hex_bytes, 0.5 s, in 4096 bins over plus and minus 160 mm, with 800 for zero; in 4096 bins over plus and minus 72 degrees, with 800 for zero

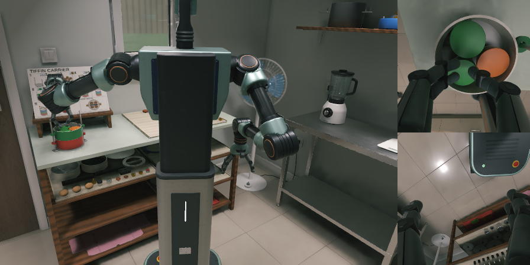R 210 671 1167, 0 100 0, -100 0 -8, 126, tips 0 -75 146, 12 74 147, -12 74 147. L -710 533 1365, 0 100 0, 86 0 50, 12, tips 0 15 145, 12 -14 146, -12 -14 146. Base. Camera 1465, 1 38 93, 100 -3 0

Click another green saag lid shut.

8058047FE8008008000008008008008008008008008008007388079077FC80A800E7A8008008008008008008008008007FF8027FF
